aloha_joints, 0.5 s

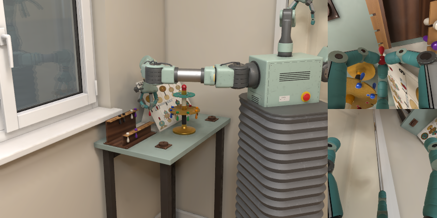R joints 2 146 75 101 -80 132 155, 206 -159 616, 42 0 -91, 65 70 30, 142, tips 0 -82 147, 71 41 147, -71 41 147. L joints 95 75 -95 87 -127 114 35, 428 539 146, -6 2 -100, 49 87 -2, 10, tips 0 13 132, 12 -7 132, -10 -5 132. Torso joints 393. Base. Camera -1546 959 729, 93 -24 -28, -25 -97 -2
[1.654, 1.312, -1.659, 1.521, -2.210, 1.992, 0.614, 0.07, 0.000, 0.013, 0.132, 0.012, -0.007, 0.132, -0.010, -0.005, 0.132, 0.039, 2.549, 1.305, 1.760, -1.390, 2.296, 2.698, 1.00, 0.000, -0.082, 0.147, 0.071, 0.041, 0.147, -0.071, 0.041, 0.147, 0.393, 0.000, 0.000, 0.000]

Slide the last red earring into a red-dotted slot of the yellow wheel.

[1.653, 0.923, -1.728, 1.352, -2.111, 1.985, 0.094, 0.00, 0.000, 0.008, 0.129, 0.004, -0.002, 0.127, -0.003, -0.002, 0.127, 0.041, 2.549, 1.306, 1.760, -1.389, 2.296, 2.699, 1.00, 0.000, -0.082, 0.147, 0.071, 0.041, 0.147, -0.071, 0.041, 0.147, 0.393, 0.000, 0.000, 0.000]
